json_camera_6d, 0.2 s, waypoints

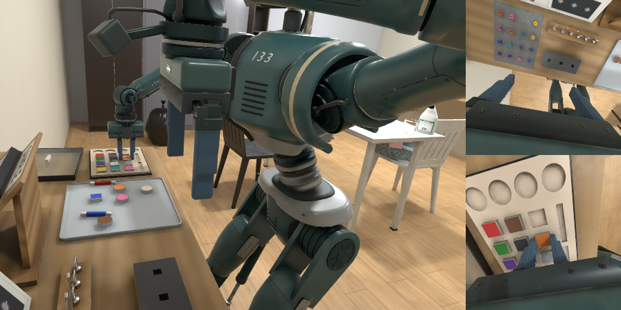R -366 5 1139, -9 94 34, 92 -5 39, 27. L -53 10 382, -9 93 34, -37 -35 86, 110. Base. Camera 455, 9 -93 -34
{"right": {"position": [-0.366, 0.005, 1.139], "rotation": [-0.382, -0.350, 0.855, 0.919, -0.052, 0.390], "gripper": 0.027}, "left": {"position": [-0.053, 0.010, 0.382], "rotation": [-0.923, 0.048, -0.381, -0.373, -0.354, 0.858], "gripper": 0.110}, "base": [0.000, 0.000, 0.000]}

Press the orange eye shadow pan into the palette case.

{"right": {"position": [-0.366, 0.015, 1.143], "rotation": [-0.384, -0.343, 0.857, 0.919, -0.055, 0.390], "gripper": 0.018}, "left": {"position": [-0.054, 0.010, 0.383], "rotation": [-0.923, 0.049, -0.381, -0.373, -0.352, 0.858], "gripper": 0.110}, "base": [0.000, 0.000, 0.000]}
